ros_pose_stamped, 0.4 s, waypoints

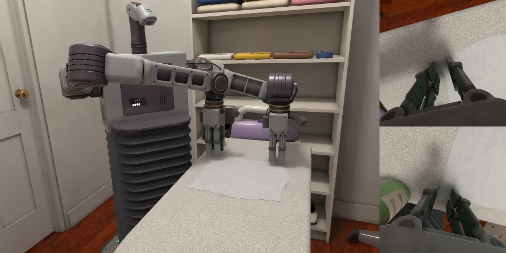R 356 166 917, 0 0 -100, 70 -71 0, 28. L 503 320 911, -1 0 -100, 75 -66 -1, 27. Camera 1228 -286 1283, -89 36 -28, 39 92 -4
right_pose: {position: {x: 0.3556, y: 0.1657, z: 0.9166}, orientation: {x: -0.925, y: -0.379, z: 0.002, w: 0.000}}
right_gripper: {position: 0.0284}
left_pose: {position: {x: 0.5033, y: 0.3199, z: 0.9106}, orientation: {x: -0.911, y: -0.412, z: 0.003, w: 0.003}}
left_gripper: {position: 0.0271}

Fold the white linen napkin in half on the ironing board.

right_pose: {position: {x: 0.3554, y: 0.1686, z: 0.9039}, orientation: {x: -0.935, y: -0.355, z: 0.004, w: -0.001}}
left_pose: {position: {x: 0.5071, y: 0.3231, z: 0.8999}, orientation: {x: -0.890, y: -0.456, z: 0.002, w: 0.001}}
